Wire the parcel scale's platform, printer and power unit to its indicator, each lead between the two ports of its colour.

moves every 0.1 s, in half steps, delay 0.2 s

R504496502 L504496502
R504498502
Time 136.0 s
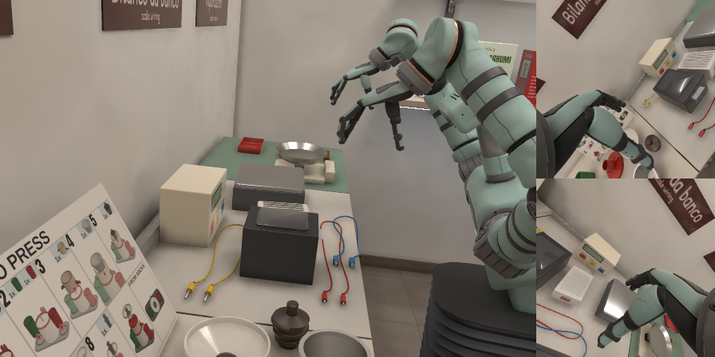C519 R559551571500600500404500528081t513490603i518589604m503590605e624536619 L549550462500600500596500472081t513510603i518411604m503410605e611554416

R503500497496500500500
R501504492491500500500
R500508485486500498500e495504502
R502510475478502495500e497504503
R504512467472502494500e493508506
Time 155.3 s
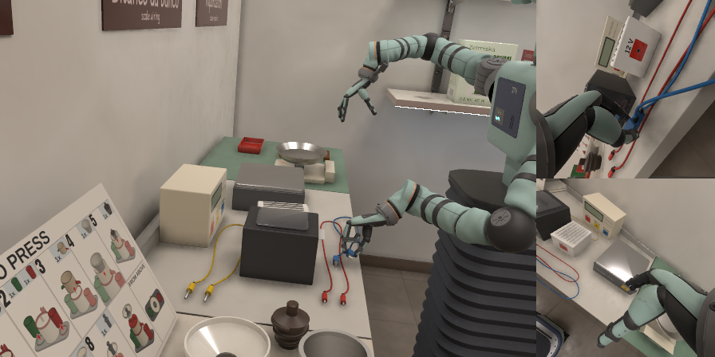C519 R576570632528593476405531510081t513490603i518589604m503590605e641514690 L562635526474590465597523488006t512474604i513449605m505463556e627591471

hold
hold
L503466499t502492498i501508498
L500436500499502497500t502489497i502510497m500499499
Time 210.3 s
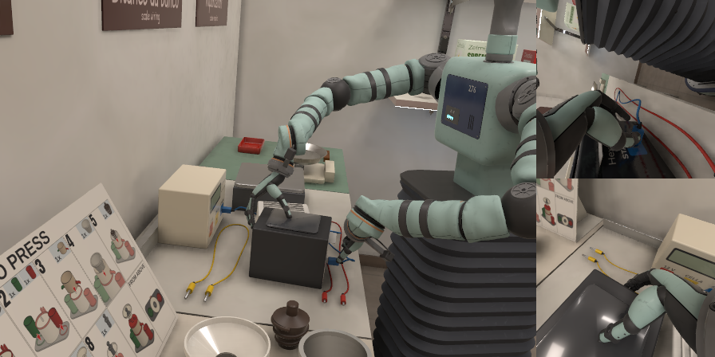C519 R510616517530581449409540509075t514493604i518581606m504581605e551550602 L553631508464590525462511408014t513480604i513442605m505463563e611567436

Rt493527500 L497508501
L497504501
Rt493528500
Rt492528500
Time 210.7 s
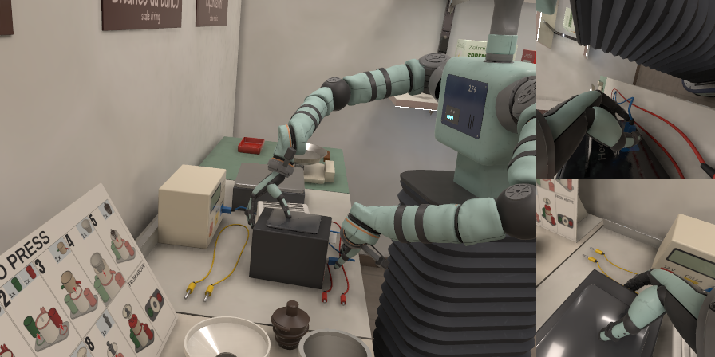C519 R510616517531580449409540509074t514494604i518581606m504581605e551550601 L553634507466590526459511409014t513480604i513442605m505463563e610568437

Rt492528500
hold
Rt491528500 Li500502500
Lt500496501i500506500
hold
Rt490528500 Lt500496500i500501499
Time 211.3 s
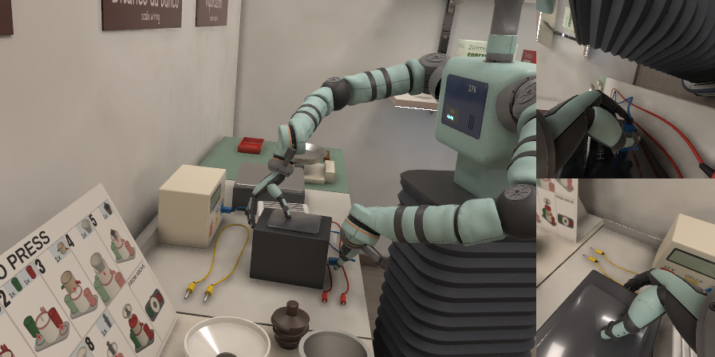C519 R510615517531580449409541509072t514496604i518581606m504581605e551550601 L553634507466590526460511409014t513479604i513442606m505463563e610569438

Lt500495500
Rt489527499 Lt500494500i500498500
hold
Lt500495500
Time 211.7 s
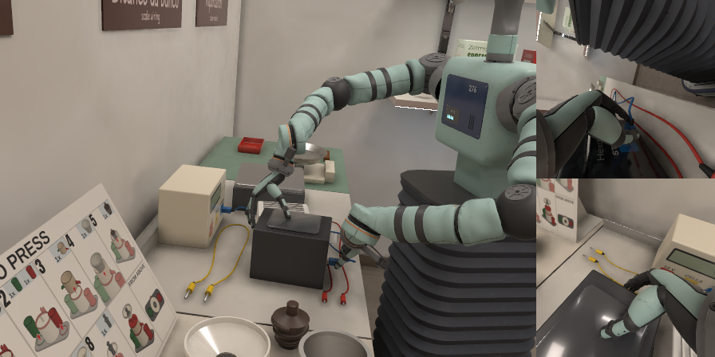C519 R510615517531580449409541509072t515496605i518581606m504581605e551550601 L553634507466590526460511409008t513474605i513445605m505463563e610569438

Rt488527499
Lt500493498i501508498m500500499
Lt501488496i502514496m500500497
Rt487526499
Lt501488495i502513496m500500497
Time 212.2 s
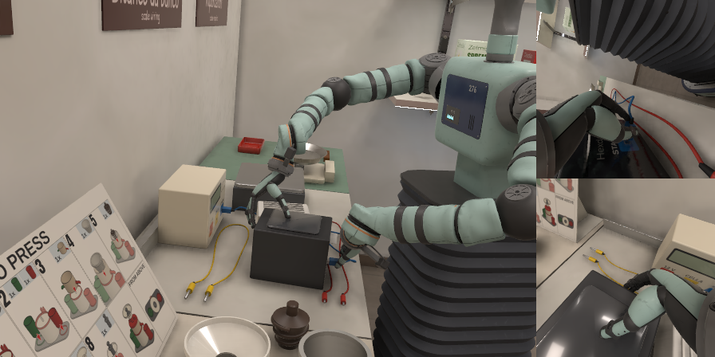C519 R510615517531580449409541509072t514497605i518581606m504581605e550550601 L553634507466590526460511409005t513470605i513443606m505463563e610569438

L497498503t501486495i501513496m500500497
Rt486526498 L494500504t502484493i502515495
L491500505t502481492i502518493m500500497
R499512508 L488498503t502479491i503520492
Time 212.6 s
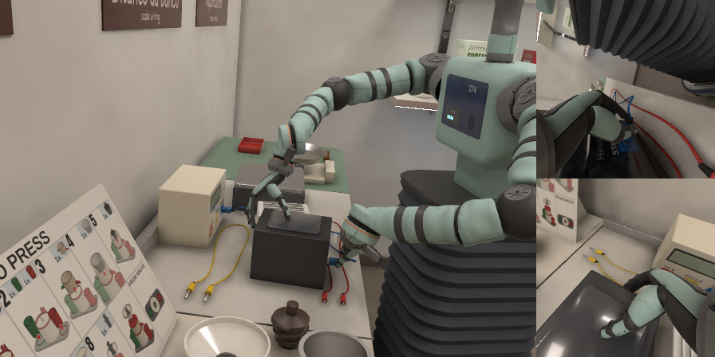C519 R510615517531580449409541510071t514497605i518581606m504581605e550550601 L553634507466590526459511409001t513468604i514447605m506463558e610569438

Rt485524498 Lt502477489i503523490m500500497
R499514508 Lt502477489i503524490
Rt484521498 Li502524489m500500498
Rt483520498 Lm500499498
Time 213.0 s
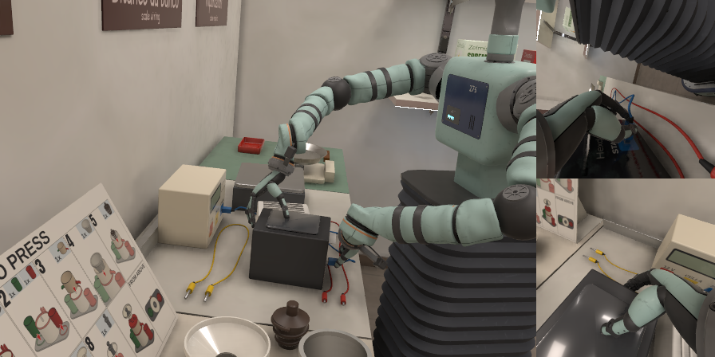C519 R510615517531580449409541510068t515500605i518581606m504581605e550550601 L552634507466590526459511409000t514467604i515447605m506463555e609569438

Rt482520498
R501514507t481519498 L492498503
R506514507t480518497m499500500 L486498502
R509516504t480516497 L482498501
R512516503t479514497m499498500 L480498500
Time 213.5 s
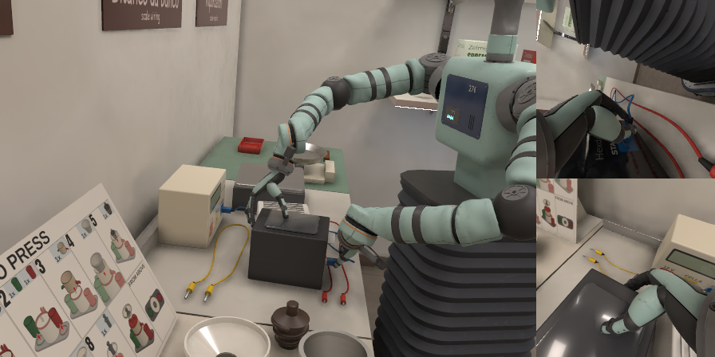C519 R510615517531580449409541510067t516502605i518581606m504582605e550550602 L551635507466590526459511409000t513467604i513447605m506462553e609569438

R514518504t478511496i500498500m499496500 L479498502
R512520503t478509496m499493500
Rt477507496i500494501m499490501
Rt477505496i500493501m499489501
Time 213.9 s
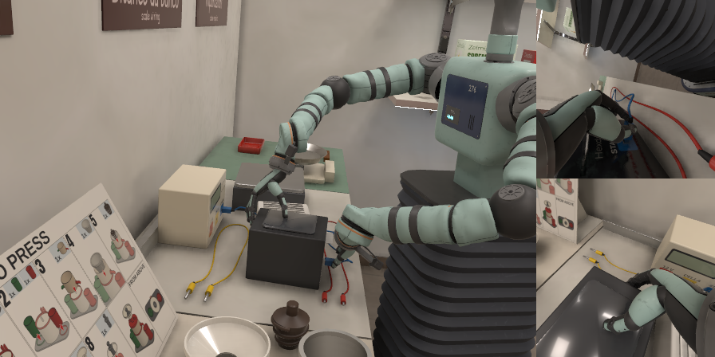C519 R510614517530580448409541510068t515506605i518586605m504588605e550549602 L550635507467591526459511410000t514467604i514447605m506462553e608569439

Rt478505497i500491502m499487501
Rt479506497m499486501 L484496502
R513518501t481507497i499490502m499485501 L479498502
Ri498490501m498484500 L477498503
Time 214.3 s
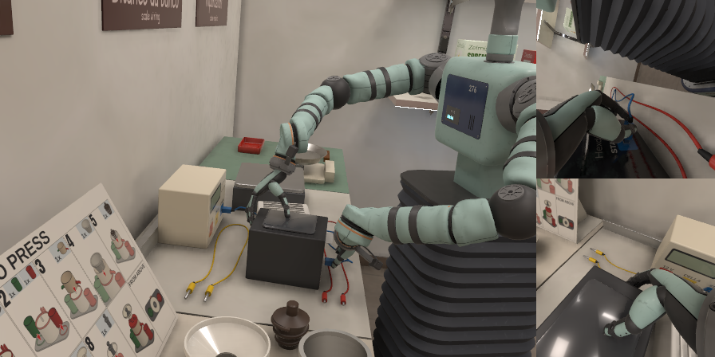C519 R510614517530580449409540510074t511500604i519586604m504588604e550549602 L550635507467591526459511410000t514467604i514447605m506462553e608569439

R515518500t484509497i498489501m498483500 L474496504
R517518501t486510498i498488501m498482500 L472498503
Rt487510498i498487502m498481500
Rt489510499i498485502m498479500
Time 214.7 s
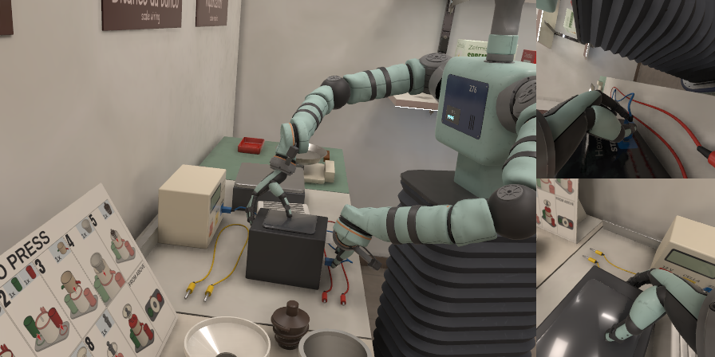C519 R511614517529581449409539510077t507497604i518586604m504588604e550549602 L549635506467591526458511410000t515465603i515445605m506462553e607569440

Rt490510499i498484502m498477500
Rt491509499i499483503m498476500
Rt491510500i499481503m499474500 L478496506
R519518497t492510500i499480503m499473500 L475496507
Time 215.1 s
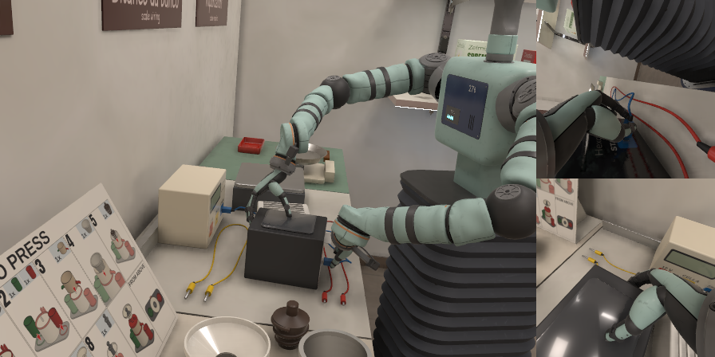C519 R510614518529581449409539510078t507497604i518587604m504588604e550549603 L548635506467591527458511410000t515465603i515445605m506462553e607569440

R519518497t493511500i498479503m499472499 L474498508
Rt500511502i499486503m499487502
R522518494t503519501i499483502m500490501
Rt504528499i499477502m500487501
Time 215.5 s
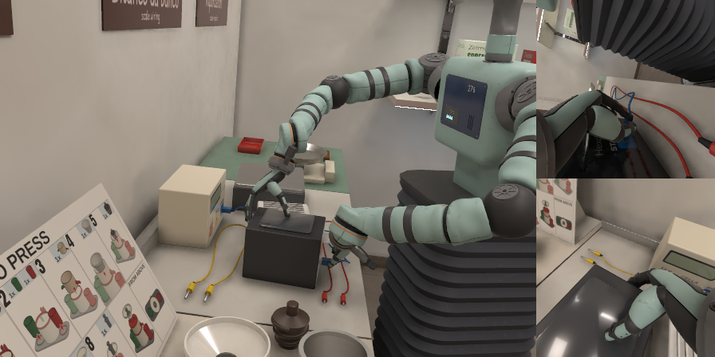C519 R509614518529581450408539510077t508497604i518586604m504588604e550549603 L547635506467591527458511410000t515465603i515445605m506462553e606570440

Rt503530499i499474503
Rt502527499i498474503 L485498504t501480490i502524490
R508520492t502523499i498476503m498484502 L496498505t500483492i501521492
R501520494t501520500i498477504m498485503 L507498505501496503500t500485493i501520493
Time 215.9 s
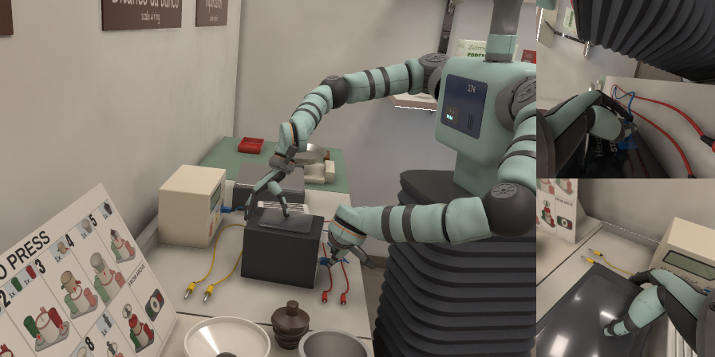C519 R510614519529581450408539509078t512501605i520590603m506593603e550549603 L547635507467591526458511410000t515466603i515446605m506462553e606570441

R502518495t500518500i498480503m498488502 L505498504i502517494
Rt498513501i498486503m499492502 Lt503484494i503514495
Rt498511501i498490502m499495501 Lt502485494
hold
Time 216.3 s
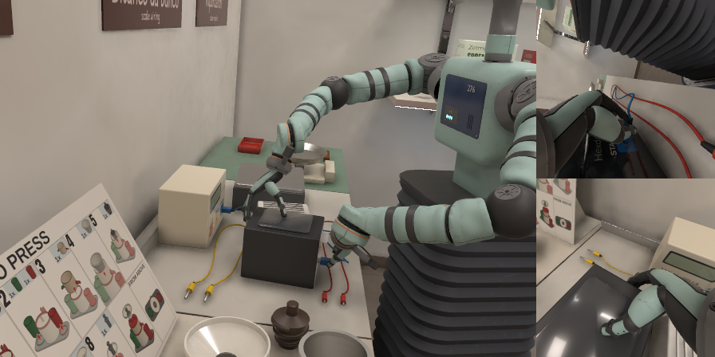C519 R508615519529581449408539510074t516499605i519584605m505587605e550550603 L548635507466590526459511409001t512468604i513448604m506462553e608570440

Lt502482493i502516494
L496498500t503477489i503522491
R514514493 L491498500t503476489i503522490
L485498500
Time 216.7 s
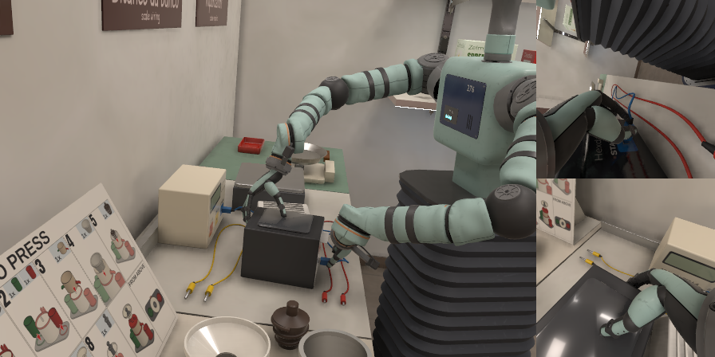C519 R508615519529581449408539510074t516498605i519584605m505586605e550549603 L548635507466590526460511409001t513468604i514448605m506462553e608570440

R514516493 L479498502i504523490
L479498502t503477489
hold
hold
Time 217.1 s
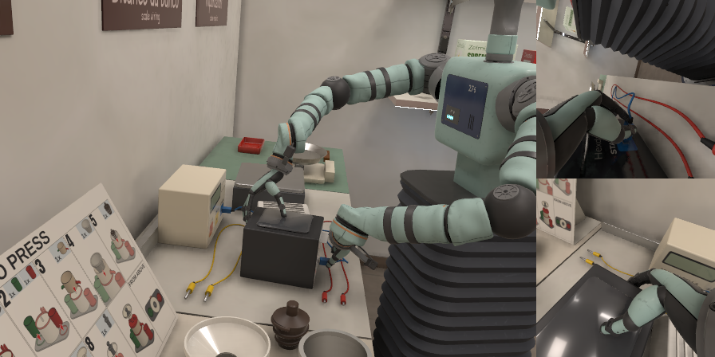C519 R508614519528581449408538510075t517500605i519587604m505590604e550550602 L547635507466590526459511409000t514467604i515447605m506462553e607570441

hold
R518516493 L487498499
R523516493 L483496499
R524516491 L480496500
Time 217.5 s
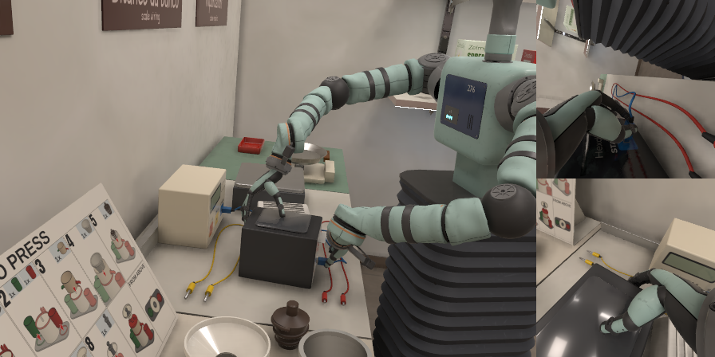C519 R508614519528581449408538510076t517501605i519588604m505590604e550549603 L546635507466590526459511409000t515467604i516447605m506462553e606570441

R524516491 L478496499
R524518491
hold
L483496503
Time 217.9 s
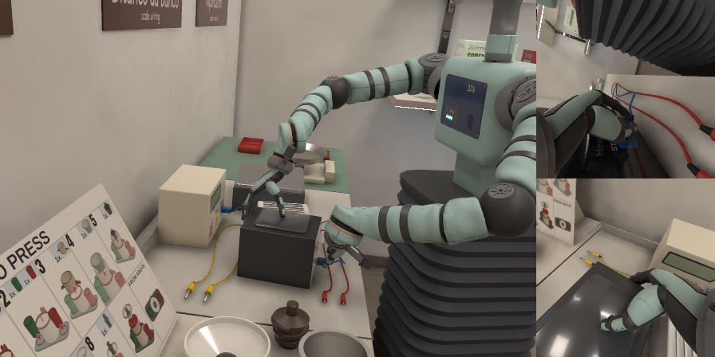C519 R508614519528582449408537510078t519503605i519593602m505595603e550549603 L544635506467591526459511410000t516466603i517446605m506462553e605570441

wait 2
L479496502
R524518491 L476496500
L476494500
L478492501
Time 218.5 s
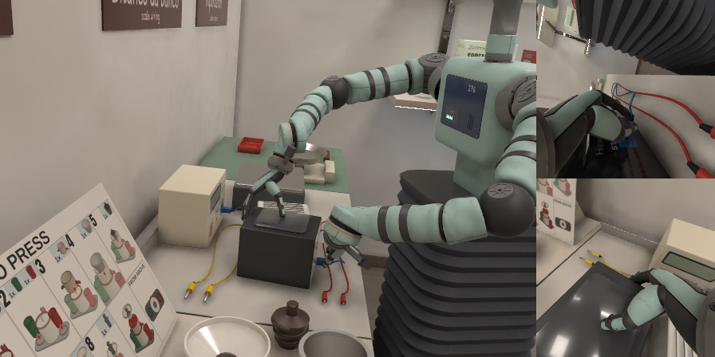C519 R508614519528582449408537510078t519504605i519594602m505596603e550549603 L544635506467591527459511410000t516465603i518445605m506462553e605570442

hold
hold
L481496505
L481498505
L481500503
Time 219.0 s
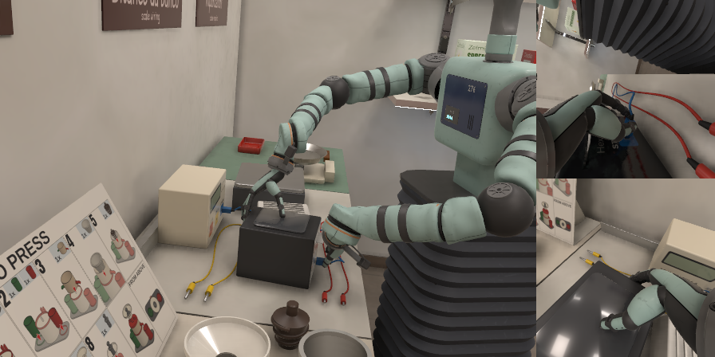C519 R509614519528582449408537510079t520504605i519595602m505597603e550549603 L544634506467591527458511410000t516464603i518444606m506462553e605570442

R524518491 L483500503
L484498506
hold
L488496508
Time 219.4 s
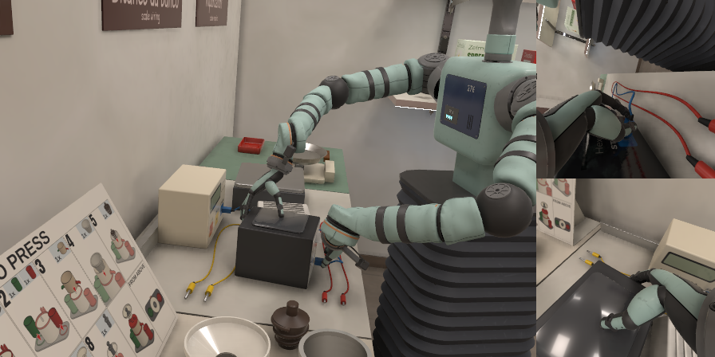C519 R508614519528582449408537510079t520505605i520596601m506597602e550549603 L543635506467591527459511410000t516464603i518444605m506462553e605570442

hold
Ri498478506 L492496503
L493496501
Rt493503500i498478506m498483504 L492496499
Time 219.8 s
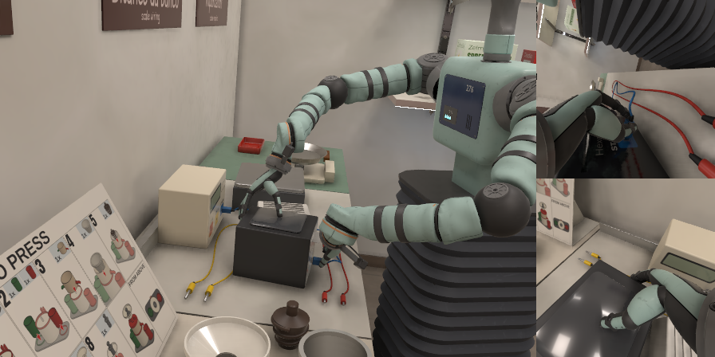C519 R507614519527582449408538511080t521505605i520597600m506599602e550549603 L542635506467590526459511410000t515465603i517446605m506462553e604570442

Rt492501500i498480506m498484504 L493496497
Rt492499500i498480506 L494496499
Rt491497500i498481506m498484504 L496496505
Rt492501500i498478507m498483504
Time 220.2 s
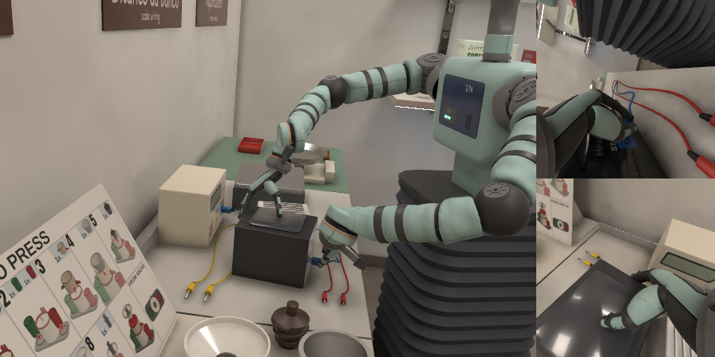C519 R507614519527582449408537511081t521505605i520599599m506600601e550549604 L542635505466590526459511409000t515465603i517446605m506462553e604570442

hold
hold
L488494501
L483494499
R529516489 L480494500
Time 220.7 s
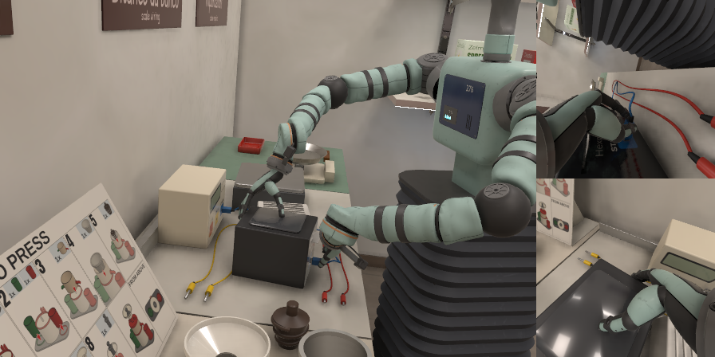C519 R508615519526582449408537511081t520501605i520599599m506601601e550549603 L542635506466590526459511409000t515466603i517446605m506462553e605570442

L478494501
L475494502
L473494501
L475492502
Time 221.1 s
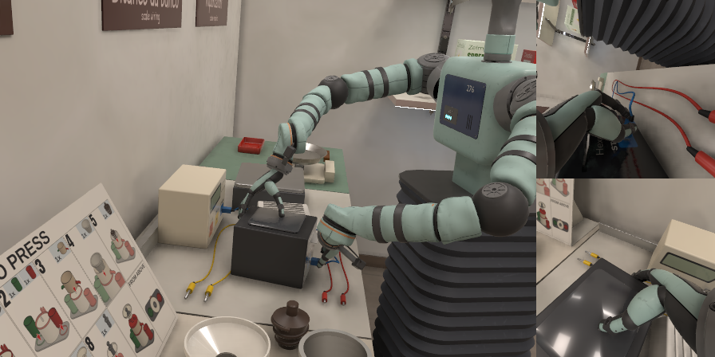C519 R507615519526582450408536511081t521501605i520601598m506602600e550549603 L541635505467591526459511410000t515465603i518446605m506462553e603570443

L478490506
R531516485
hold
L484494506
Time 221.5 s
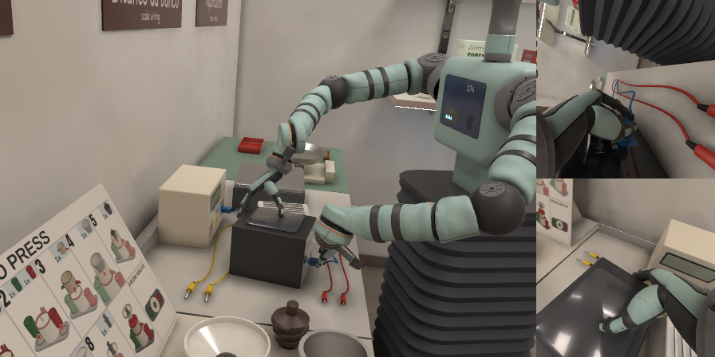C519 R507615520526582450408536512081t521501605i520602597m506603600e550549603 L540634505467591526458511410000t516465603i518445605m506462553e603570444

L487496505
L489498506
L489500506
L490498507
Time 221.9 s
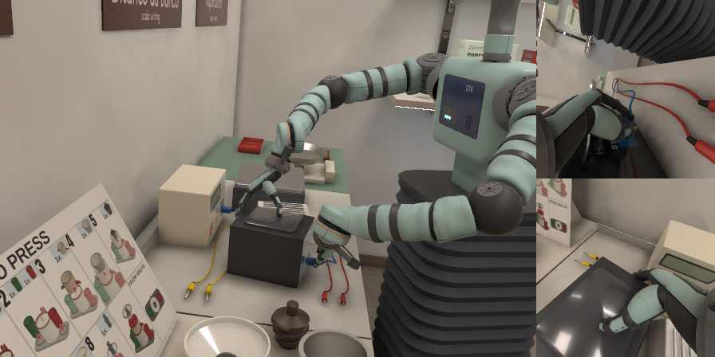C519 R506614520526582450408536512081t521502605i520603597m506604599e550549603 L538635505467591526459511410000t516465603i518445605m506462553e602570444

L491496509e486496507
L491494509e486496507
R504496500500500500500 L503496497500500500500e499506506
Le499508506
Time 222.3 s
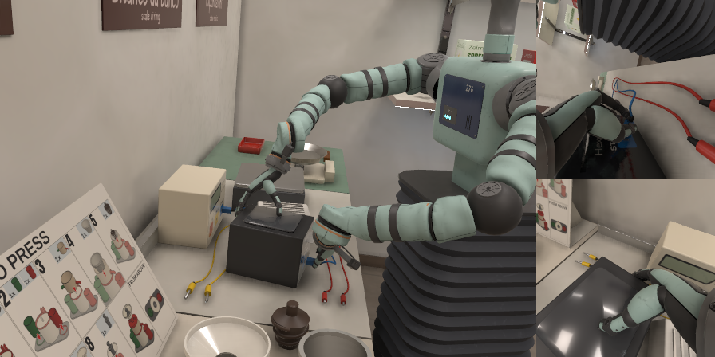C519 R506614520525583450407536512081t521502605i520603597m506604599e550548604 L538635505467591526459511410000t515466603i517446605m506462553e602570444

hold
hold
hold
R500502496 L501496503t503480490i501523490
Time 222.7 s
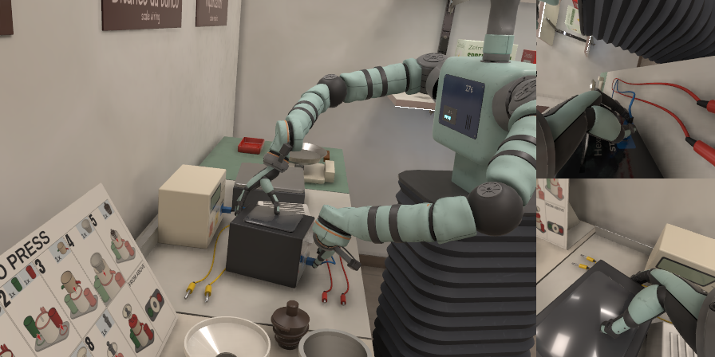C519 R504613521524583450407535513081t517501605i518596601m504597602e550548604 L539635505467591526459511410000t513466603i516447605m506462553e602570444

R486502498 Lt502482492i500520492
R489498500 Lt502484493i500518493
Lt503485494i502517494
Lt504485494i503516494
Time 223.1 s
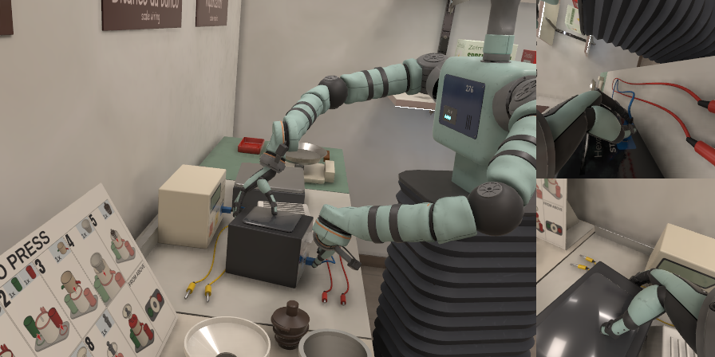C519 R502614521525583450407536513079t516500605i517591603m503592604e550549602 L539635505467591526459511410000t512467603i514447605m506462553e602570444

Li503515495
Lt503486494
hold
L506496501t503486495i501514495
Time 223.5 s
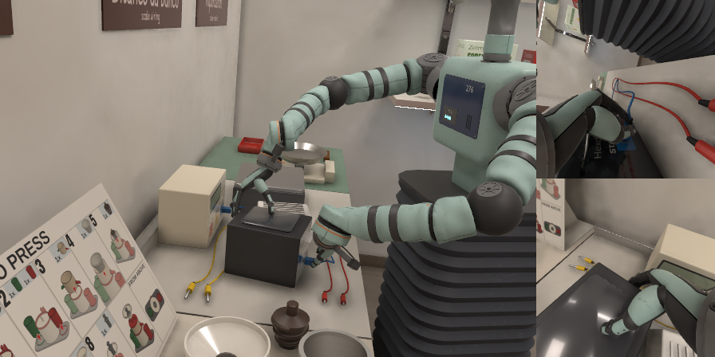C519 R501614521525583450408536512076t516501605i517589604m503590604e550549602 L538635505467591526459511410000t511467604i514447605m506462553e602570444

L509496500t503486495
hold
R510496498
hold
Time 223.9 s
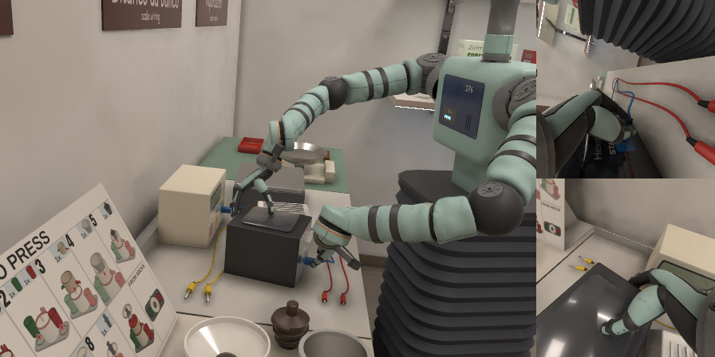C519 R501614521525583450408536512076t516501605i517589604m503590604e550549602 L539635505467591526459511410000t511468604i513448605m506462553e603570444

hold
R503496493496498498500 Lt503488496i502512497
R498494486493498495500 L506496501t503497499i501505499m500500503
R495496476491500496500 L508494501t502507500i500498500m500501505
R493500471487500494500 L509492500t502511500i500495500m500501508
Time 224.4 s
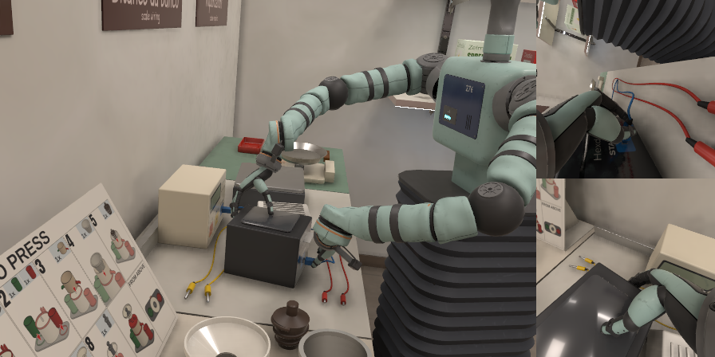C519 R500614520526582449408537512075t515501605i517588604m503589604e550549601 L539635505467591526459511410001t511468604i513448605m506462553e603570444

R492502468485500494500 L512480497497494501500t501511500i499494500
R491504470487500494500 L516470498496490500500t500507500
R499504478491502496500 L523472502494488499500i500499500
R509502484493502497500t500504500i500494501m500497501 L533480506492484499500m500500502
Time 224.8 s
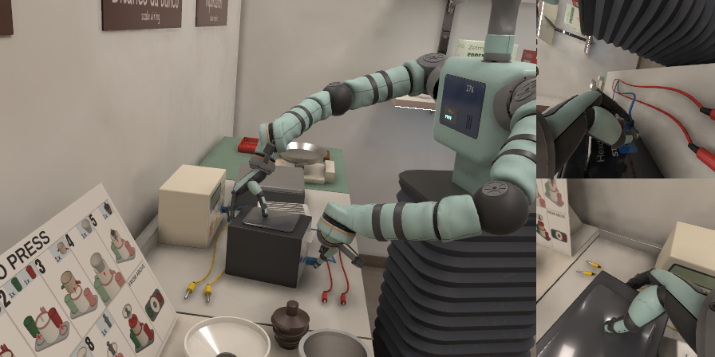C519 R498614515530576442410542509067t513504605i517583605m503585605e553553594 L541633505466591525461510409011t513477604i513444605m506463560e604569442

R517500490 L539488511492484499500t500499500
R527500492 L541492511494486499500
R534500493 L537494510496488500500
R541500492 L534496508496490500500
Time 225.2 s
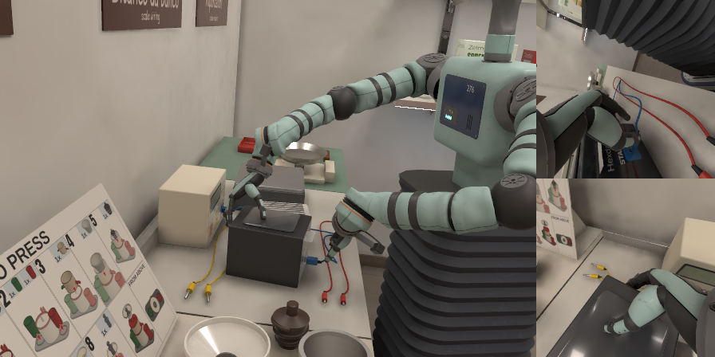C519 R497614512531572438411545508067t514504605i517583605m503586605e554554591 L547629505464592515471505404014t513480604i513442605m506463562e608564436

R543502491t498499500m499492501 L530496507496492500500
R546502490i499487502 L526496505496494500500e500490496
R550502491t498501500i498484503m498487502 Le496492498
R549502493
